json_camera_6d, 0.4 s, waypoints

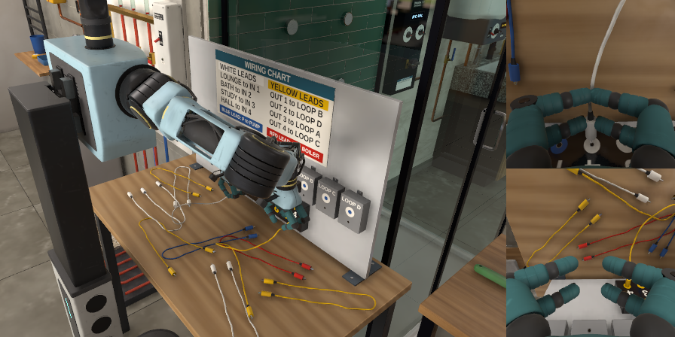R 85 156 1122, 2 86 51, -63 -39 68, 24, tips 19 -20 109, 19 20 109, -19 20 109, -19 -21 109. L -75 106 1503, 0 87 49, -60 -39 69, 0, tips 19 5 108, 19 -6 108, -19 -11 107, -19 12 107. Base. Camera 884, 1 -87 -49
{"right": {"position": [0.085, 0.156, 1.122], "rotation": [-0.780, 0.331, -0.530, -0.625, -0.388, 0.677], "gripper": 0.024, "thumb": [0.019, -0.020, 0.109], "index": [0.019, 0.020, 0.109], "middle": [-0.019, 0.020, 0.109], "ring": [-0.019, -0.021, 0.109]}, "left": {"position": [-0.075, 0.106, 1.503], "rotation": [-0.799, 0.299, -0.523, -0.602, -0.395, 0.694], "gripper": 0.000, "thumb": [0.019, 0.005, 0.108], "index": [0.019, -0.006, 0.108], "middle": [-0.019, -0.011, 0.107], "ring": [-0.019, 0.012, 0.107]}, "base": [0.000, 0.000, 0.000]}

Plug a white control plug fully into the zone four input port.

{"right": {"position": [0.085, 0.157, 1.122], "rotation": [-0.780, 0.332, -0.530, -0.625, -0.387, 0.678], "gripper": 0.024, "thumb": [0.019, -0.021, 0.109], "index": [0.019, 0.020, 0.109], "middle": [-0.019, 0.020, 0.109], "ring": [-0.019, -0.020, 0.109]}, "left": {"position": [-0.067, 0.102, 1.508], "rotation": [-0.799, 0.299, -0.522, -0.602, -0.395, 0.694], "gripper": 0.000, "thumb": [0.019, -0.007, 0.097], "index": [0.019, 0.012, 0.091], "middle": [-0.019, 0.007, 0.091], "ring": [-0.019, -0.006, 0.092]}, "base": [0.000, 0.000, 0.000]}
